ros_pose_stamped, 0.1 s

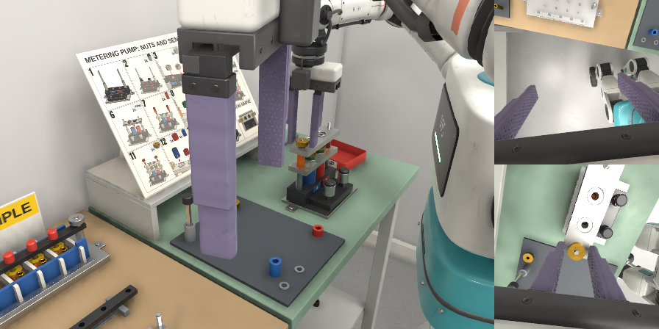R 382 -228 167, 0 0 -100, -99 16 0, 37. L 330 320 366, 0 0 -100, 0 -100 0, 128. Base. Camera 240 609 549, 27 -84 -47, -95 -31 0
right_pose: {position: {x: 0.3817, y: -0.2276, z: 0.1665}, orientation: {x: -0.650, y: 0.760, z: 0.000, w: 0.000}}
right_gripper: {position: 0.0375}
left_pose: {position: {x: 0.3298, y: 0.3197, z: 0.3658}, orientation: {x: 1.000, y: -0.001, z: 0.000, w: 0.001}}
left_gripper: {position: 0.1280}
base: {forward: 0.0000, left: 0.0000, turn_left: 0.000}

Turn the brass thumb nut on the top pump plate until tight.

right_pose: {position: {x: 0.3817, y: -0.2277, z: 0.1667}, orientation: {x: -0.753, y: 0.658, z: 0.000, w: 0.000}}
left_pose: {position: {x: 0.3298, y: 0.3196, z: 0.3658}, orientation: {x: 1.000, y: -0.001, z: 0.000, w: 0.001}}
base: {forward: 0.0000, left: 0.0001, turn_left: 0.000}
